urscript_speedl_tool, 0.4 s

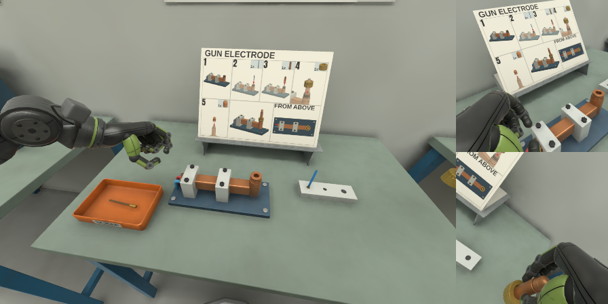R 468 225 223, 0 100 0, 14 0 99, 12, tips 14 32 124, 24 60 125, 6 59 125, -10 43 56, -22 41 51. L -156 289 302, 50 86 -11, -38 10 -92, 9, tips 17 -30 106, 18 -64 108, 6 -43 74, -10 -40 66, -21 -39 60. Base. Head 9 41. Camera 1310, 0 66 75, 100 0 0

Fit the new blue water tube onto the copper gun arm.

speedl(in_tool([-0.001, 0.002, 0.001, 0.00, 0.00, 0.00]), a=5) # right
rq_move(255) # right
set_thumb([0.000, 0.000, 0.000]) # right
set_index([0.000, 0.000, 0.000]) # right
set_middle([0.000, 0.000, 0.000]) # right
set_ring([0.000, 0.000, 0.000]) # right
set_little([0.000, 0.000, 0.000]) # right
speedl(in_tool([0.170, -0.103, 0.113, -0.09, -0.34, 0.23]), a=5) # left
rq_move(231) # left
set_thumb([0.000, 0.000, 0.000]) # left
set_index([0.000, 0.000, 0.000]) # left
set_middle([0.000, 0.000, 0.000]) # left
set_ring([0.000, 0.000, 0.000]) # left
set_little([0.000, 0.000, 0.000]) # left
set_base([0.000, 0.000, 0.000])
set_head([0.00, 0.00])
